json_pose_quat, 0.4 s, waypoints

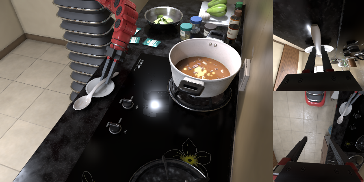R 601 116 380, 0 0 -100, 0 100 0, 80. L 386 370 20, 69 -17 -71, 24 97 0, 18. Camera 1010 768 665, -66 -27 -70, -34 94 -4
{"right": {"position": [0.601, 0.116, 0.380], "rotation": [0.001, 0.000, -1.000, 0.001], "gripper": 0.080}, "left": {"position": [0.386, 0.370, 0.020], "rotation": [0.381, 0.112, 0.917, -0.046], "gripper": 0.018}}

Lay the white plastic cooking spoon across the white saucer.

{"right": {"rotation": [0.001, 0.000, -1.000, 0.000]}, "left": {"position": [0.386, 0.370, 0.019], "rotation": [0.380, 0.112, 0.917, -0.047], "gripper": 0.032}}
